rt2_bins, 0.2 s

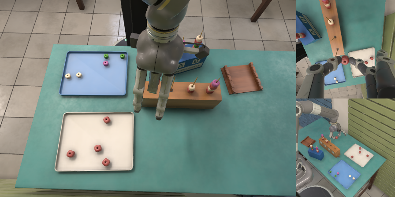R 557 170 1059, 6 0 -100, 100 -6 6, 18, tips 0 -23 176, 30 102 174, 0 18 178, -30 94 176. Base. Camera 797 184 1512, -36 -5 -93, -17 98 1

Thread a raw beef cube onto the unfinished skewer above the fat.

0 113 161 138 128 129 143 250 128 128 128 128 128 128 128 128 128 128 128 128 128 128 128
